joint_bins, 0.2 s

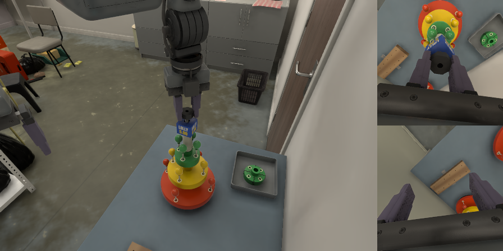R joints -28 129 11 126 -52 15 144, 376 -380 1149, 0 0 -100, 0 100 0, 94. L joints 103 5 -111 101 -68 9 163, 408 -24 1098, 0 0 -100, 38 93 0, 33. Torso joints 573. Base. Camera 744 -276 1429, -59 45 -67, 61 79 -1

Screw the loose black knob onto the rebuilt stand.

128 128 128 128 128 128 128 255 126 128 127 127 129 126 127 70 128 128 128 128
